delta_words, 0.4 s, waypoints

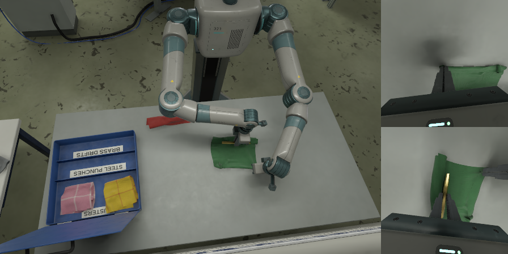R 282 1115 481, 0 100 1, 0 1 -100, 13. L 378 1143 354, -4 96 29, -99 0 -12, 2. Base. Camera 2045, 3 89 45, 100 -4 0

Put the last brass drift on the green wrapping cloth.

R right 14 down 18 away 6 ccw 1 close 6 L right 1 down 1 tipaway 0 close 2 B500500500
